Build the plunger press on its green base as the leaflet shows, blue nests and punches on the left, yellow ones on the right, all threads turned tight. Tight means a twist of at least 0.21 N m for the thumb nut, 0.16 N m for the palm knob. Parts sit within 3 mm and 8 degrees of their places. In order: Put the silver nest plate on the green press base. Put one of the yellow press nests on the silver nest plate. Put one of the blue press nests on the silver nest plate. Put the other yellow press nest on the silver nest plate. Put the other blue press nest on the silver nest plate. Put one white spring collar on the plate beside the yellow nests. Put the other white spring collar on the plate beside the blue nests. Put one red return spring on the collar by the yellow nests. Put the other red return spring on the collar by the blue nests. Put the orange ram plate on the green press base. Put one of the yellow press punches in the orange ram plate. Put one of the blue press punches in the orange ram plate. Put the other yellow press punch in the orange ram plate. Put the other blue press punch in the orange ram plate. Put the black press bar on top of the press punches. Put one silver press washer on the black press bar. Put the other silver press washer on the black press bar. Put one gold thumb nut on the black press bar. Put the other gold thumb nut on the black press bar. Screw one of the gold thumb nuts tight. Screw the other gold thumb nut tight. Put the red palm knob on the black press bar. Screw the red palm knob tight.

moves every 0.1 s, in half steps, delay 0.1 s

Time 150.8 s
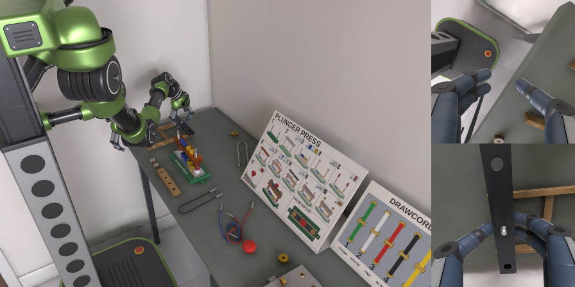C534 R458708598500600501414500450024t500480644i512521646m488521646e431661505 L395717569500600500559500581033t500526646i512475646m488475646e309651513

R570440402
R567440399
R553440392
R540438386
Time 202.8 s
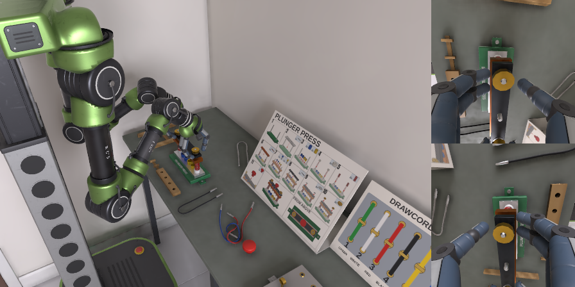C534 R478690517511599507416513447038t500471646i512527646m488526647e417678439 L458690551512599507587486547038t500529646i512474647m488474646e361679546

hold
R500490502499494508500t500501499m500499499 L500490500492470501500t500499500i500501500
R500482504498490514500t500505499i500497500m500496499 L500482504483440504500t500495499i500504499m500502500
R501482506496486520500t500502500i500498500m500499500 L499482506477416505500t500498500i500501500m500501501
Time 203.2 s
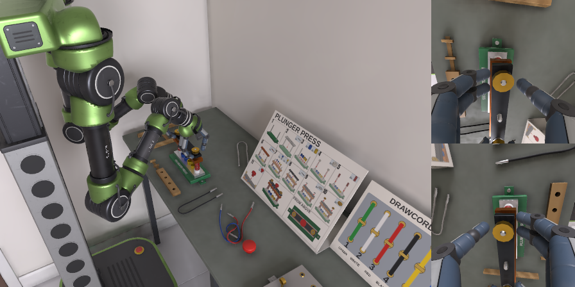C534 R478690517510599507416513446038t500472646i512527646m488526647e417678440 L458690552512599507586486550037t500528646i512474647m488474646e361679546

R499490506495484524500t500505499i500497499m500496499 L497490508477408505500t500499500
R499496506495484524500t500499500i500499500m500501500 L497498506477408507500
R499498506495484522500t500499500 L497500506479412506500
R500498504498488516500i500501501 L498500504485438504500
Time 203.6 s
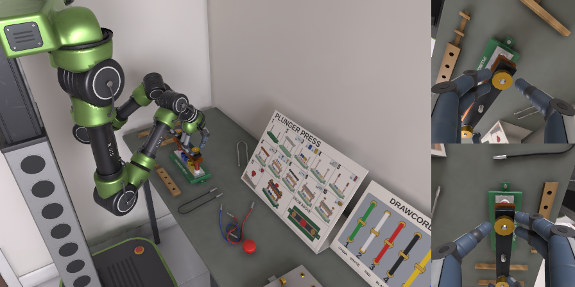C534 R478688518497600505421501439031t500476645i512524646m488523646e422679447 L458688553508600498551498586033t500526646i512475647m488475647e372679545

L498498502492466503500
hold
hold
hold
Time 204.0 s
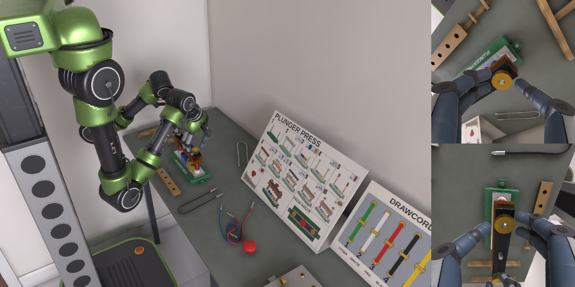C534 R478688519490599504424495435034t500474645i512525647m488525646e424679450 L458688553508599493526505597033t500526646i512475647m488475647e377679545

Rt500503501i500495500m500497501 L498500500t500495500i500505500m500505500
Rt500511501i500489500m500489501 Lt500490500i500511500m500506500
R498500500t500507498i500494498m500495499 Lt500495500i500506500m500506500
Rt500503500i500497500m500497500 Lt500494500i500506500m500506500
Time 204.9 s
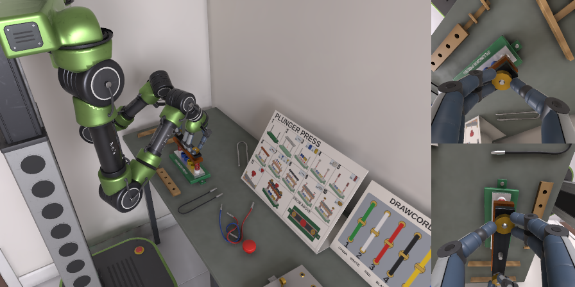C534 R478688519490599504424495435018t500483645i512518646m488518647e424679450 L458688553507599493525505597019t500518645i512482647m488482646e377679545

R496500498 Lt500472485i500524489
R496502498498502500500 L498500498500502500500m500522491
R496506500498504500500m500477490 L498504498500504500500
R496508500498512500500 L498508498500510500500i500525489
R496508498500534500500 L498508498502532500500
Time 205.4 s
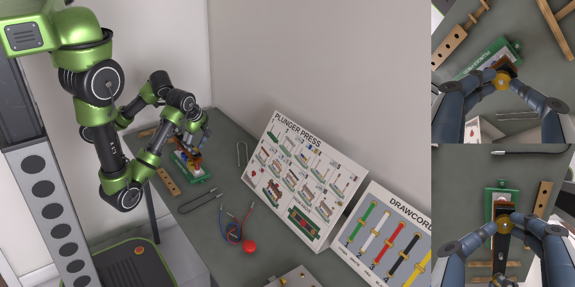C534 R478688519490599503423494436017t500483644i512518646m488517646e424679450 L458688553507599493526505596017t500517644i512482647m488482646e377679545

R496508498500558500500 L498506498502558500500
R496508498500578500500 L500506498500576500500
R496508498500586500500 L498506500500582500500
R496506498500588500500 L498506498500584500500
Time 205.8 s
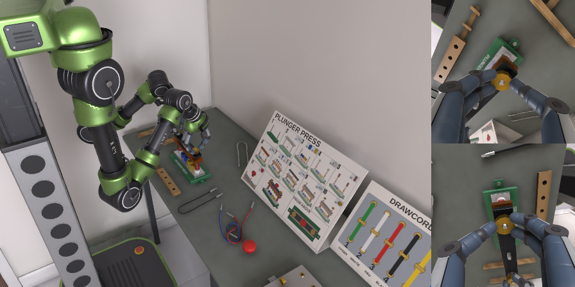C534 R478689519491599505412494453017t500483644i512517646m488517646e424679450 L458688553506600492544505589018t500517644i512483646m488482646e374679545

R496506498498588500500 L498506498500584500500
R496506498498588500500 L498506498500586500500
R494506499498584498500 L498506498500580498500
R496506500498562498500 L498506500500558498500
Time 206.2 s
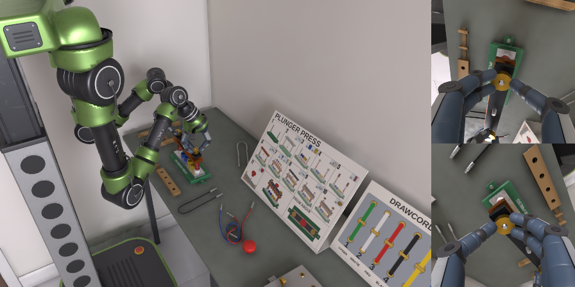C534 R478689518494599509400494501017t500483644i512517646m488517646e426679453 L458688553501599490581506559018t500517644i512483646m488482646e371679545

hold
hold
hold
hold
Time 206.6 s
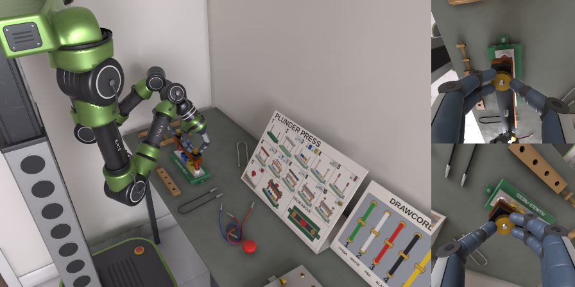C534 R478689518498599510406495533017t500483644i512517646m488517646e427679455 L458688553498599490595505532018t500517644i512483646m488482646e371679545

R496500502500500500500t500521490i500482493m500482493 L496500500t500479490i500519492m500517493
R496494502500492500500t500507497i500494498m500494498 L496496500500492500500t500492497i500507498m500506498
R498492502500462500500t500499500i500501500m500501500 L496496500502464500500t500501500i500499500m500499500
R498494502500428500500t500499500i500502500m500502500 L496496500502430500500t500502500i500498500m500498500
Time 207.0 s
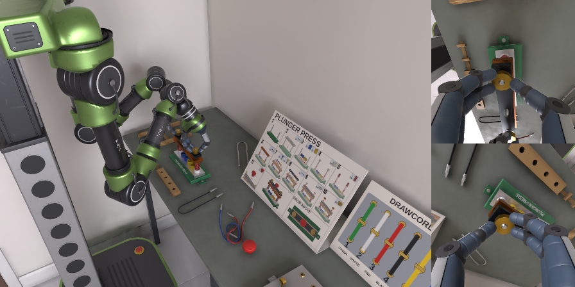C534 R478688518497600510405495530019t500481645i512517646m488518646e427679456 L458688553498599490594505534019t500518644i512482647m488482646e371679545

R498494502500400500500t500498500i500503500m500503500 L494496499500404500500t500503500i500497500m500497500
R498496502500386500500t500497500i500504500m500505500 L496496500500392498500t500503500i500496500m500496500
R500498502502382500500t500496500i500505500m500506500 L496498500500386498500t500505500i500494500m500496500
R500502502502388498500t500495500m500504500 L498500500502392500500t500505500i500496500m500497500
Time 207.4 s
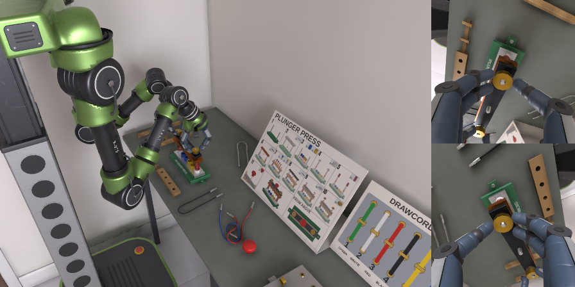C534 R477688519493600507402494483026t500478645i512521646m488521646e425679452 L458688553503599490569506572026t500522645i512479647m488479646e372679545

R502500500502420498500t500497500 L498502500502422500500t500503501
hold
L498500500500486500500
hold
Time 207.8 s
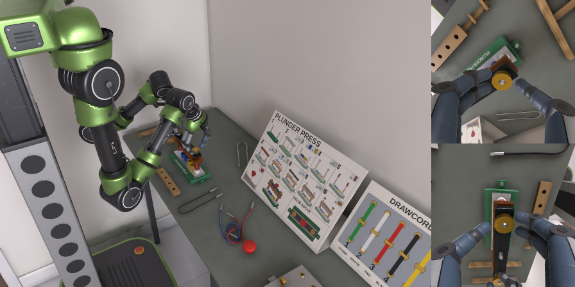C534 R478688519491600503423494436033t500474645i512524646m488524647e424679450 L458688553507599493526505596034t500526646i512475647m488476646e377679545

hold
R498500500
Rt500507500i500492500m500492500 Lt500491500i500509500m500508500
Rt500503500i500499500m500498500 Lt500496499i500503499m500502500
Rt500511497i500491498m500491498 Lt500487495i500511497m500510497
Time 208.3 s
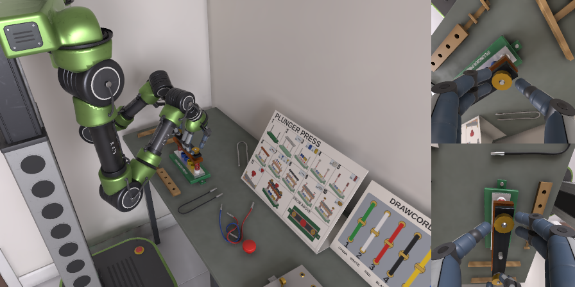C534 R478688519490600503424495436031t500475645i512523646m488523647e424679450 L458688553507599493525505597031t500525646i512477647m488477646e377679545

Rt500504500i500496500m500495500 Lt500495500i500501500m500505500
Lt500502501i500499501m500503501
Rt500504499i500496499m500496499 Lt500493498i500507498m500504499
Rt500516493i500488495m500487495 Lt500482492i500516494m500512495
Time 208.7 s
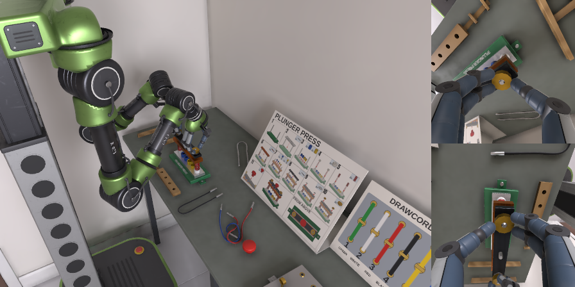C534 R478688519490600503423495436021t500480645i512519646m488519647e424679450 L458688553507599493526505597022t500520645i512480647m488482647e377679545

Rt500526486i500480491m500479490 Lt500481491m500513494
Rt500523489i500482493m500482492 Lt500482492
Rt500516493i500484494m500484493 Lt500482492i500515494m500512495
Ri500483494m500483493 Lt500487495i500512495m500508497
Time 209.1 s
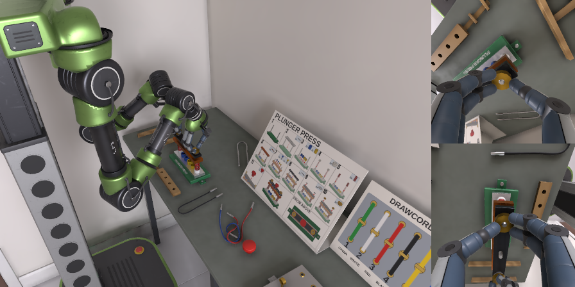C534 R478688519491600503423495436012t500487642i512516645m488516646e424679451 L458688553508599493526505597016t500517643i512482646m488484645e377679545

R498504498t500517492i500483493m500482493 L498504498t500493498i500510497
R498508500500502500500t500518492i500482493 L498508500500502502500t500492498i500511497m500509498
R498514500500504500500t500519491m500481492 L498512500500506502500m500509497
R498516498500520502500t500520490i500481492 L498514500500520502500t500491497i500512496m500510497
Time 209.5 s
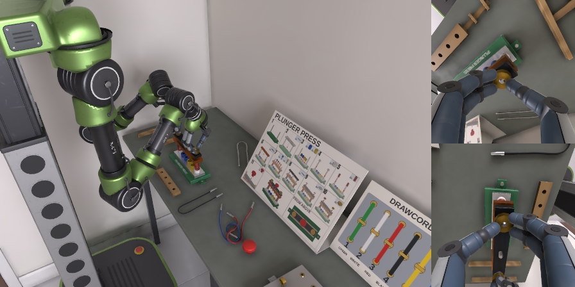C534 R478687519491600503423495436012t500487642i512516645m488516646e424679450 L458687553508599493526505596011t500512642i512483646m488485645e377679545

R498516498500546502500m500480491 L500516500500546502500t500490496m500511496
R498516498500570502500 L500516500500566502500
R498516498500584502500 L500514500498580502500t500488495i500514495m500512495
R496516498500588502500 L500514500500584502500
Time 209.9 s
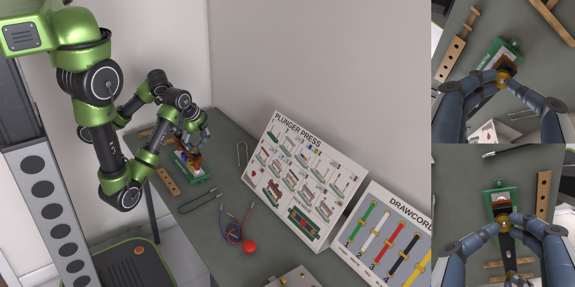C534 R478688519492599506409495458012t500487642i512516645m488516646e424679450 L458687553506600492549504587011t500512642i512483646m488485645e375679545

R496516498498590502500 L500514500500586502500t500487494i500515494m500513495
R496516498498590502500 L500514498500586502500
R496516498498592502500 L500514498500586502500t500485493i500516493m500514494
R496516502500576502500 L500514500500572502500
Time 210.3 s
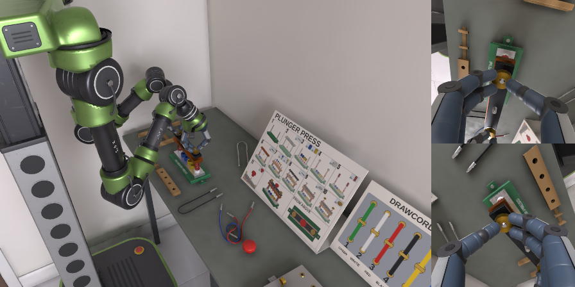C534 R478687518496599510400496506011t500488641i512516645m488516646e425679452 L458687553501600490584505554011t500512642i512483646m488485645e372679545

R498516502500550502500 L498514500500546502500t500484493i500518493m500515494
hold
Lt500483492i500519492m500517493
Lt500482491i500520492
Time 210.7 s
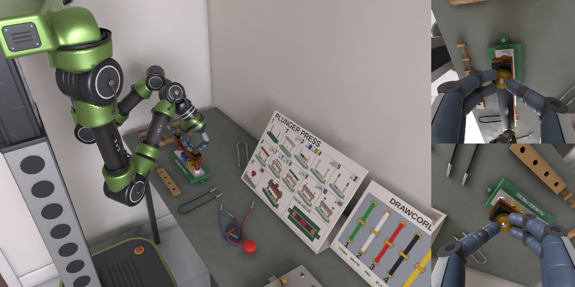C534 R478687518499599510405496531011t500488641i512516645m488516646e427679455 L458687553499600491595504532011t500512642i512483646m488485645e371679545

hold
Ri500481492 Lt500481490m500518492
R498510502500504504500t500513495i500487495m500486494 L498508500500502502500t500488495i500514494m500512495
R498504502500496504500t500498501i500499499m500499499 L496502500500494502500t500502501i500502498m500500499
R498502502500466502500t500488504i500508501m500508501 L496500500500466502500t500513503i500493500m500491501
R498502504500430502500t500486504i500510501m500510501 L496500502500432502500t500515504i500492501m500489501
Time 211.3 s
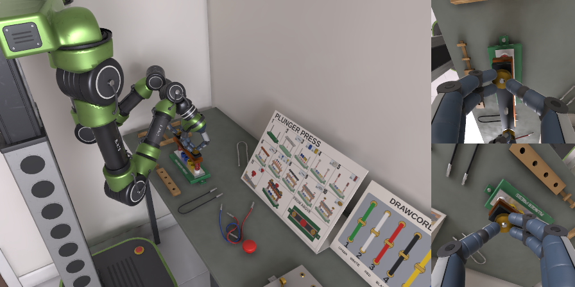C534 R478687518498600510404495529011t500487641i512516645m488516646e427679456 L458687553498600490594505535011t500512642i512483645m488485645e371679545

R500502504500402502500t500483504i500510501 L496500502500404500500t500517505i500491502
R502502502500388500500t500486503i500505501m500504500 L496500500500392500500i500496501m500496501
R502500500502382500500t500495501i500501500m500501500 L496500500502388500500t500502500i500499500
R500500500502388498500t500501500 L496500498502392500500t500498499
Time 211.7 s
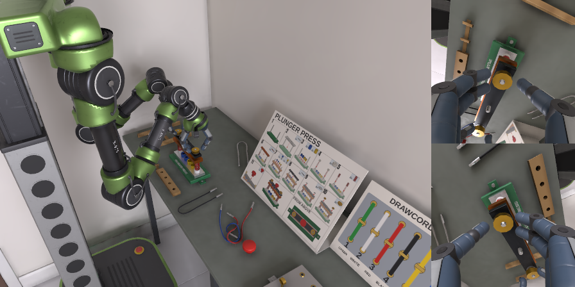C534 R478688519492600506403494475038t500470646i512525646m488525646e425679452 L458687553503599490563506577037t500529646i512475647m488475646e373679545

R500500500504420498500t500504499 L498500498502422500500t500497499
hold
R498500500502486500500t500502500
R496500500500496500500 L498500500500498500500
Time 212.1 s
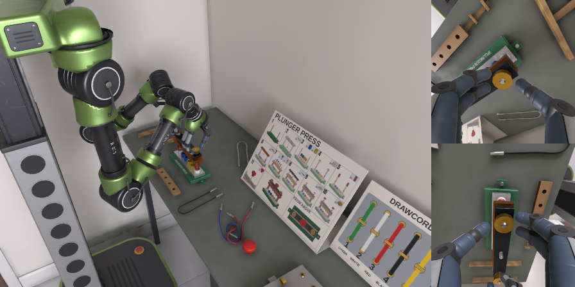C534 R478688519490599503423495436035t500473645i512525646m488525646e424679450 L458687553507600493526505596034t500526645i512475646m488475647e377679545

hold
R498500500
Rt500508500i500492500m500492500 Lt500492500i500508500m500508500
Rt500503499i500498500m500498500 Lt500497499i500502499m500502499
Rt500513496i500491498m500490498 Lt500488496i500509497m500510497
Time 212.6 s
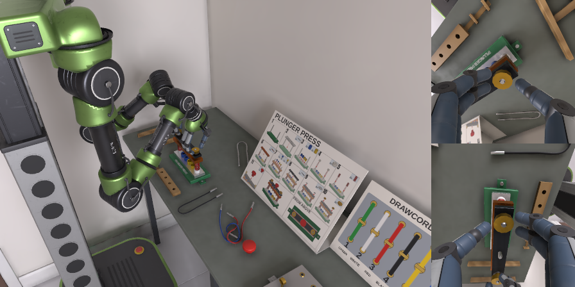C534 R478688519490599503424495435031t500475646i512524646m488523647e424679450 L458688553507599493526505597031t500525645i512476646m488476647e377679545

Rt500505500i500496500m500495500 Lt500496500i500504500m500505500
Rt500498501 L498500500t500501501i500502501m500503501
Rt500502499i500498499m500498499 Lt500504502i500496502m500502502
Rt500504498i500498499m500498499 Lt500496499i500503499m500502499
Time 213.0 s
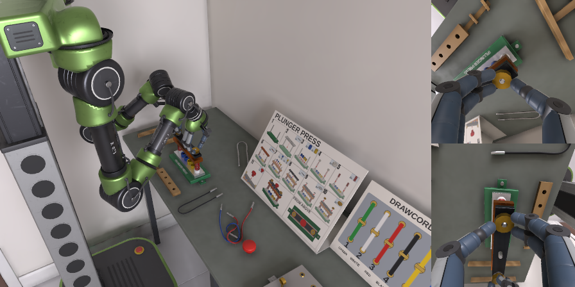C534 R478688519490599503424495435021t500480645i512519646m488518647e424679450 L458687553507599493526505597020t500519645i512481646m488483646e378679545

Rt500507498i500497499m500497499
Lm500502499
Rt500505499 Lm500503499
Rm500496499 Li500504499
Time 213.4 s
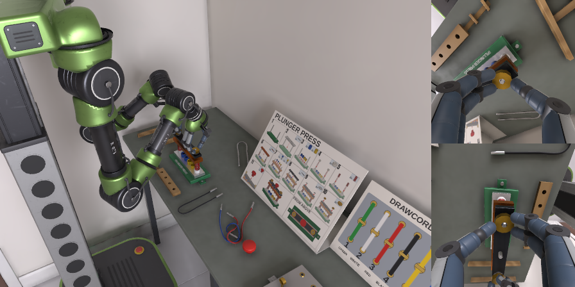C534 R478688519490599503424495435020t500481645i512518646m488518646e424679450 L458688553507599493526505596019t500519645i512481646m488484646e377679545

R498502498i500496499 L498502500
R498506498500502500500 L498506500500502500500
R498512498500506500500 L498512500500504500500t500496499
R498514498500522500500 L498514500500520500500
R498512498500546500500 L500512500500544500500
R498512498500570500500 L500510500500566500500
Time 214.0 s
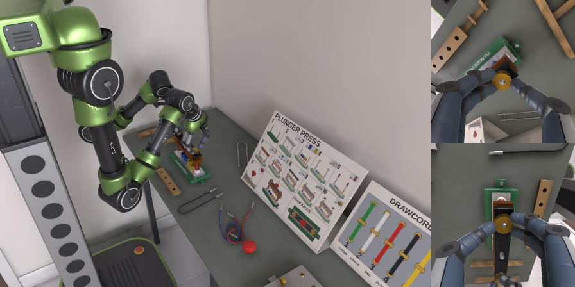C534 R478688519491599504420495441020t500481645i512518646m488518646e424679450 L458688553507599492532505595019t500519645i512481646m488484645e377679545

R498510498500582500500t500507498m500495499 L500510500500580500500t500494498i500505499
R498506498500588500500 L498508502500584500500t500493498i500506499
R496504500498588500500t500509497i500496500m500493498 L496508502500584500500t500492497i500507498
R496504502498588500500m500491497 L496506502502584500500
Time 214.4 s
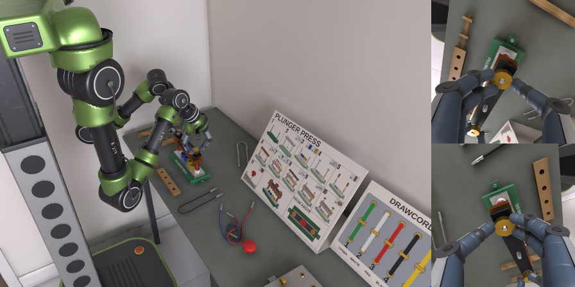C534 R478689518493599508402494482021t500481645i512517645m488520647e424679450 L459689552503599490569506572019t500519645i512480647m488487644e373679545

R495502505498588498500t500510497m500488497 L494506503502584500500t500491497i500510497
R497502506500574498500 L493506507502572500500t500490497i500512496m500497502
R497500506500548498500t500511497i500496499m500486496 L493506509500546500500
Rt500511496m500484495 Lt500489496i500512496m500500501
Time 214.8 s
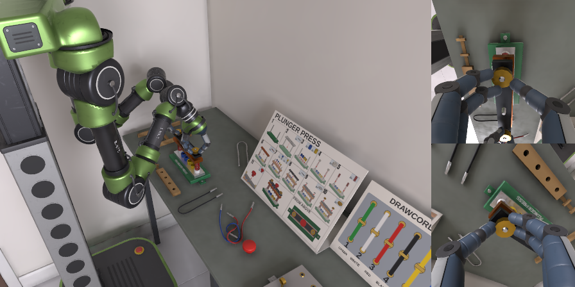C534 R478690518497599510404495528019t500482644i512516646m488521647e426679454 L459689551498599490593505536015t500518644i512478647m488492642e371679545

R497500506
Rt500513495i500494498m500483494 Lt500487496i500514496m500501501
hold
Rt500510496i500495498m500486495 Lt500490496i500511497m500501500
Rt500504499i500498500m500495499 Lt500497499i500504499
Rt500499500i500501500m500501500 Lt500501500i500499500m500499500
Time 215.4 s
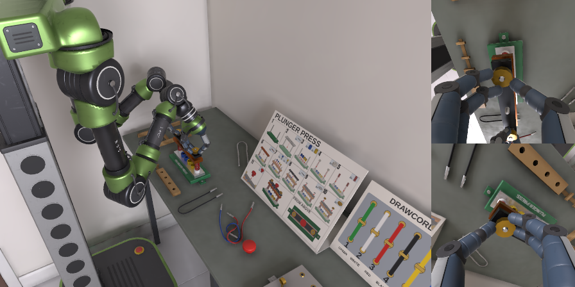C534 R478690518498599510406495533019t500482645i512515645m488521647e427679455 L459689551498599489595505531016t500518645i512478647m488493642e371679545

Rt500498500i500503500m500502500 Lt500502500i500498500m500497500
Rt500497500i500504500m500503500 Lt500503500i500496500m500495501
Rt500496500i500505500m500504500 Lt500504500i500496500m500494501
Rt500487500i500515500m500511499 Lt500513500i500489500m500476504
Rt500482500i500521500m500512499 Lt500514500i500489499m500468505
